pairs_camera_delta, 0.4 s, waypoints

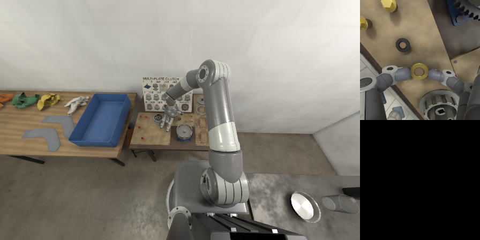R -63 -9 1037, 0 54 84, -52 72 -46, 30, tips 0 -29 158, 30 122 160, 0 25 160, -30 121 161. Camera 875, 0 -55 -84

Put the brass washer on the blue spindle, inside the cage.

position x=+0 y=-1 z=-2 grip=-6 thumb thumb_x=+0 thumb_y=+1 thumb_z=-2 index index_x=+0 index_y=-2 index_z=+1 middle middle_x=+0 middle_y=-5 middle_z=-1 ring ring_x=+0 ring_y=-1 ring_z=+1
